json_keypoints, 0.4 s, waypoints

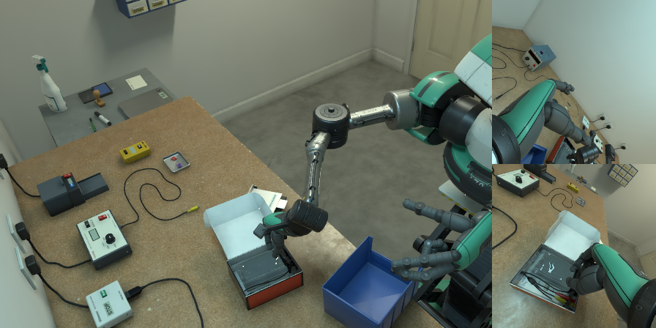R 608 -193 971, 17 -2 -99, -13 -99 0, 4, tips 15 33 124, 16 60 125, 6 44 75, -10 40 66, -21 39 60. L 539 131 1272, 58 -81 -10, -77 -59 24, 96, tips 15 12 123, 23 -106 124, 6 -106 125, -10 -40 67, -21 -39 60. Camera 967 457 1862, -34 -69 -63, -85 52 -11
{"right": {"points": [587.6, -190.8, 1089.4, 609.2, -181.2, 971.2, 606.0, -205.0, 971.1], "thumb": [14.9, 32.9, 124.4], "index": [15.8, 60.0, 125.0], "middle": [6.1, 43.9, 74.6], "ring": [-9.9, 40.1, 66.1], "little": [-20.9, 39.3, 59.5]}, "left": {"points": [469.1, 227.8, 1283.6, 493.9, 96.9, 1285.6, 583.8, 164.9, 1258.2], "thumb": [15.1, 12.3, 123.0], "index": [23.2, -105.5, 124.3], "middle": [5.9, -106.1, 125.3], "ring": [-10.1, -40.2, 66.6], "little": [-21.0, -39.2, 60.1]}}

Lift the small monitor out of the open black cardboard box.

{"right": {"points": [593.2, -203.8, 1056.9, 614.0, -192.6, 938.6, 612.5, -217.0, 938.5], "thumb": [14.7, 32.6, 124.4], "index": [15.6, 60.6, 125.1], "middle": [6.0, 43.9, 74.7], "ring": [-10.0, 40.1, 66.5], "little": [-21.1, 39.1, 60.0]}, "left": {"points": [468.9, 227.1, 1283.8, 493.7, 96.2, 1285.8, 583.6, 164.2, 1258.5], "thumb": [15.0, 12.0, 123.1], "index": [22.6, -105.6, 124.3], "middle": [5.5, -106.2, 125.3], "ring": [-10.1, -40.3, 66.3], "little": [-21.0, -39.0, 60.3]}}
